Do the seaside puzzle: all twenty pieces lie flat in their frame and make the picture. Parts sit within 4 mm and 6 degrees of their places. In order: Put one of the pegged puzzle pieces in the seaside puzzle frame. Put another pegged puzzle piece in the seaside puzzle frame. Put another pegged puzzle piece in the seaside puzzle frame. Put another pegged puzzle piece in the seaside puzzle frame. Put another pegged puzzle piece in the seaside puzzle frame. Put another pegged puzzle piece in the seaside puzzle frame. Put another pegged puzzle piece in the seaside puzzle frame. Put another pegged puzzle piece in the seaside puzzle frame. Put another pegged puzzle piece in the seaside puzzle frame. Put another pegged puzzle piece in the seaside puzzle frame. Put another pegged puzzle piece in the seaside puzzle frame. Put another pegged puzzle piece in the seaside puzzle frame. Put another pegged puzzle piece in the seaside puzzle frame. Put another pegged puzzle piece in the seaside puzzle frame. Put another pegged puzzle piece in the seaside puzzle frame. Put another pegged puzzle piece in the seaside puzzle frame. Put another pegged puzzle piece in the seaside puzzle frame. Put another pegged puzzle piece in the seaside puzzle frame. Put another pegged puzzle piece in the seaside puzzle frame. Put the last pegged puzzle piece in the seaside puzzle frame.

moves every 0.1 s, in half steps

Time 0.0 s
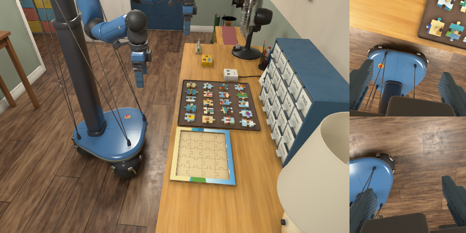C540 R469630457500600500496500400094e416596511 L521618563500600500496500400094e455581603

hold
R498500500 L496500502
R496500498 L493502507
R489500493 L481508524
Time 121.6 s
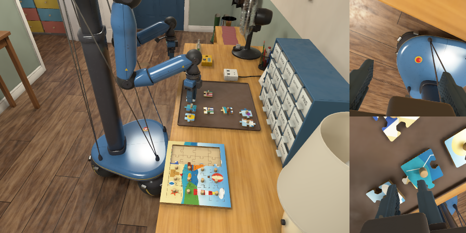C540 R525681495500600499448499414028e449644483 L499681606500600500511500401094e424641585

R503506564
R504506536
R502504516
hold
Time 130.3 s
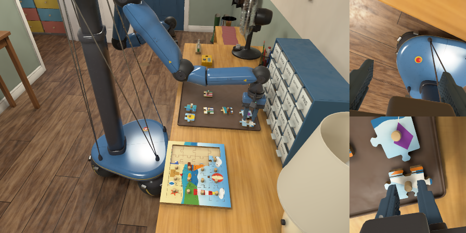C540 R590683456500600500598500481028e512627473 L499681606500600500511500401094e424641585

hold
R500506498
R500514498
R500518498
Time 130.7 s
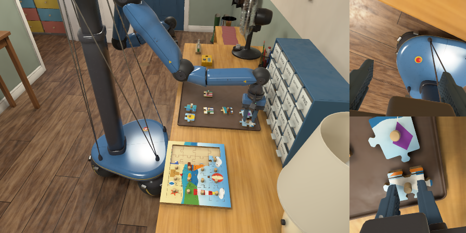C540 R590685455500600500598500481028e512627473 L499681606500600500511500401094e424641585

R500516500
R500512500
R500508500500500500472
hold
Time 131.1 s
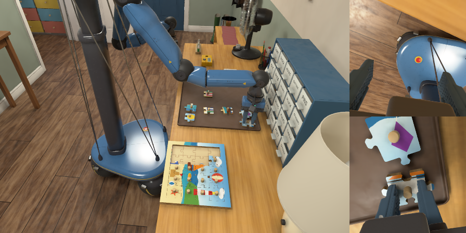C540 R590687455500600500598500481027e512627473 L499681606500600500511500401094e424641585

hold
R500500500
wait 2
R500498500
R500492500
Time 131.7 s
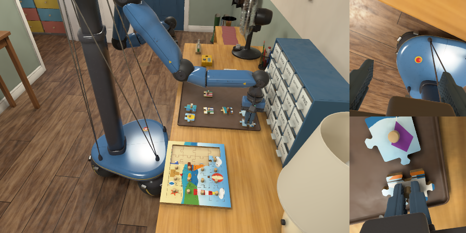C540 R590687455500600500598500481011e512627473 L499681606500600500511500401094e424641585

R500482500
R498470498500502500500
R493462495500508500500
R482474486500524500500
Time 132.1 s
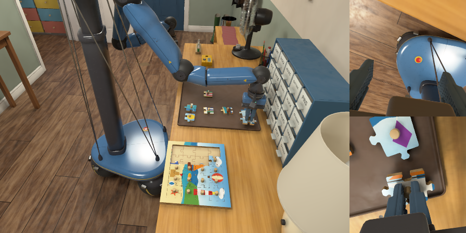C540 R590682455500600500598500479011e511628473 L499681606500600500511500401094e424641585

R473488475500540500500
R459496460500558500500
R448500452500574500500
R442500448500582500500
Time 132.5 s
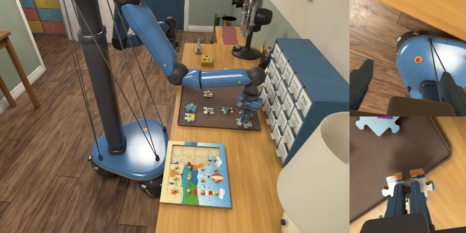C540 R581680447501600500580499439011e505632470 L499681606500600500511500401094e424641585

R439500444500586500500
R441500444500586500500
R439500444500586502500
R439500444500588502500
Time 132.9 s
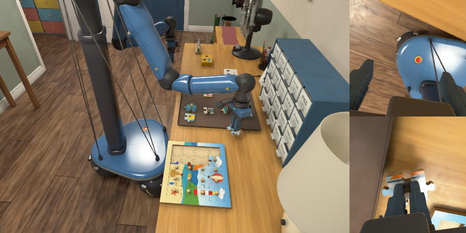C540 R567680434500600500525500403011e496635468 L499681606500600500511500401094e424641585

R442500446500588500500
R440500446500586500500
R441498444500586500500
R441500444500586500500
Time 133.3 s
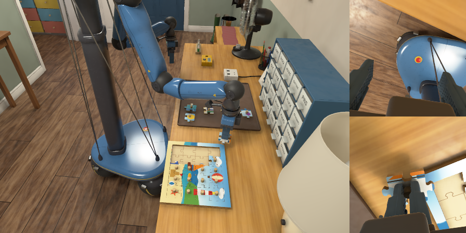C540 R554680422500600500460500408011e489638465 L499681606500600500511500401094e424641585

R441500444500586500500
R440500446500586502500
R440500446500586502500
R442500446500586500500
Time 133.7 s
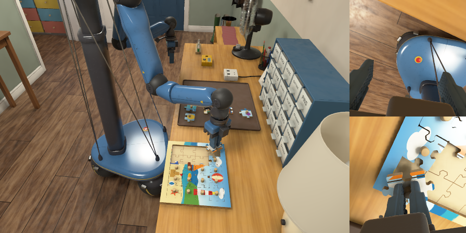C540 R543680412500600500416500445011e484639463 L499681606500600500511500401094e424641585

R444500448500582500500
R453498455498568500500
R464498466498552502500
R478500480500532502500
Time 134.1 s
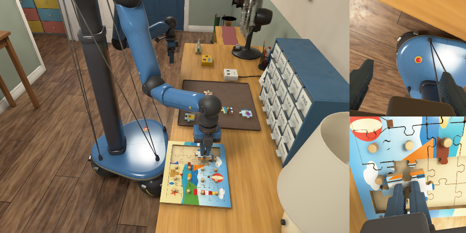C540 R531680400500600500400500503011e480639460 L499681606500600500511500401094e424641585

R491500491500516500500
R498500496
hold
R500500500500500500500
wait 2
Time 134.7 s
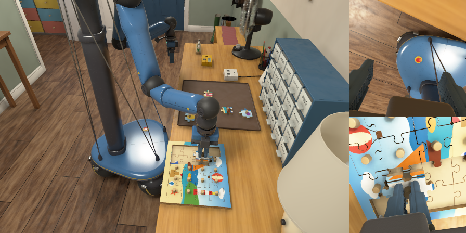C540 R529680399500600500401500511011e480639459 L499681606500600500511500401094e424641585

R500506500
R500514500
R498520500
R500520500
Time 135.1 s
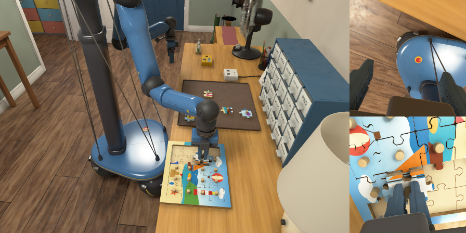C540 R529683399500600500401500511011e480639460 L499681606500600500511500401094e424641585

R500518500
R500514500
R500512500
R500510500
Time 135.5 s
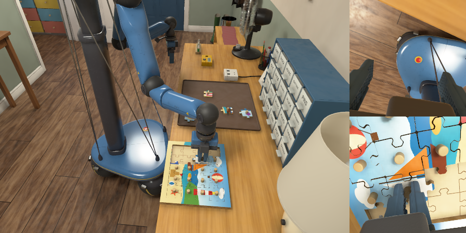C540 R529687399500600500401500511011e479639460 L499681606500600500511500401094e424641585

hold
hold
R500502500500502500517
hold
R500502500500500500500
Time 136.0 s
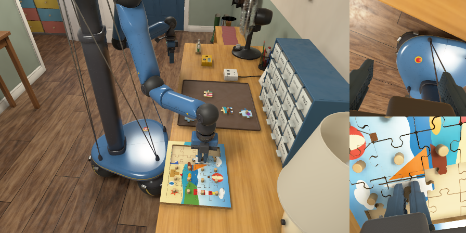C540 R529687399500600500401500511011e480639460 L499681606500600500511500401094e424641585

hold
hold
R500498500
hold
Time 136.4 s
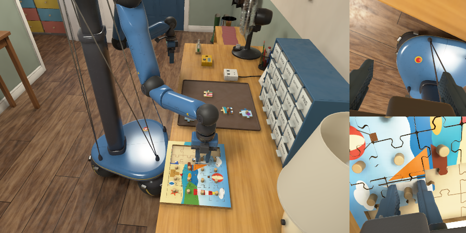C540 R529687399500600500401500511028e479639460 L499681606500600500511500401094e424641585

R498490500
R500482502
R505476509500498500500
R510474521500496500500
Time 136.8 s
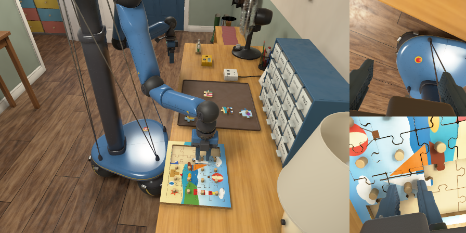C540 R530684400500600500401500510028e480639460 L499681606500600500511500401094e424641585

R521482544500494500500
R534492569500490500500
R546498589500486500500
R554500605500484500500
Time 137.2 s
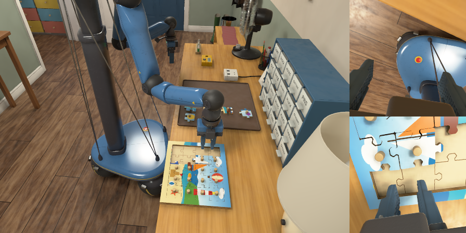C540 R537681414500600500400500503028e479641466 L499681606500600500511500401094e424641585

R557500610502482500500
R557500612502482500500
R559500612500482500500
R559500614502482500500
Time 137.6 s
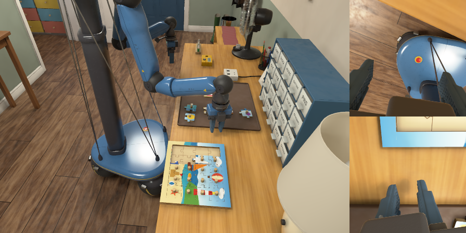C540 R548681435500600499400500491028e481642474 L499681606500600500511500401094e424641585

R557500614502482500500
R557500614502482498500
R559500612502484498500
R556500606502484500500
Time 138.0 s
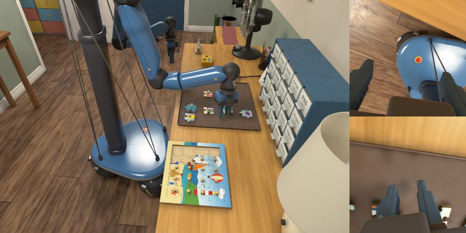C540 R562681463500600500403500476028e486641479 L499681606500600500511500401094e424641585

R546502589502486500500
R536502568502490500500
R523504542500494500500
R512504521500496498500
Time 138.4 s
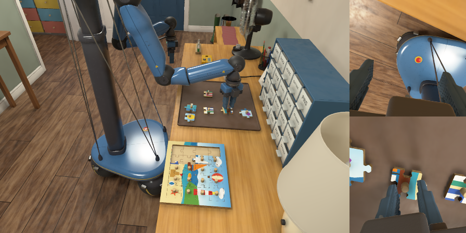C540 R570682479499600499405499469028e492639483 L499681606500600500511500401094e424641585

hold
hold
hold
R500508500
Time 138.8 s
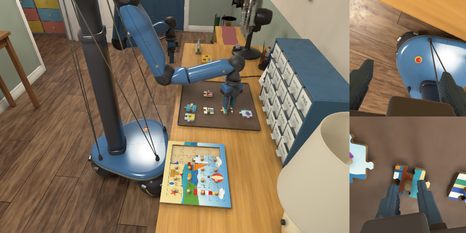C540 R570682480500600500405500468028e492639483 L499681606500600500511500401094e424641585

R500514500
R500518500
R500518500
R498514500
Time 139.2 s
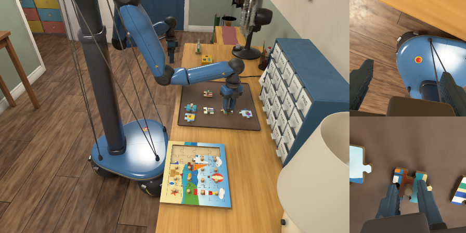C540 R571686480500600500405500468028e491639483 L499681606500600500511500401094e424641585

R500508500500500500472
hold
hold
hold
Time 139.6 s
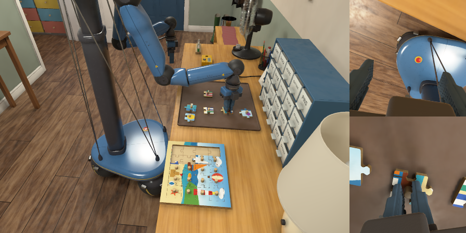C540 R571687480500600500405500468011e491639483 L499681606500600500511500401094e424641585

hold
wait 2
R500492500
R498482498
R498470496
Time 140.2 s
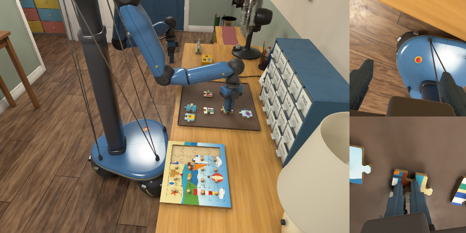C540 R570685480500600500405500468011e491639483 L499681606500600500511500401094e424641585

R493462491
R483472474
R469488453
R452498431
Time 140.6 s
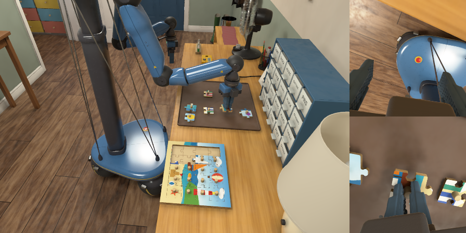C540 R567680474500600500405500468011e489640482 L499681606500600500511500401094e424641585

R442500414500502500500
R435500403
R432500399
R430500399498502502500
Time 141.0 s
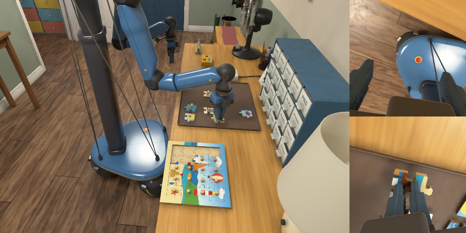C540 R555680456501600501405501468011e479642478 L499681606500600500511500401094e424641585

R432500399
R432500399
R432500399
R432500399498502500500
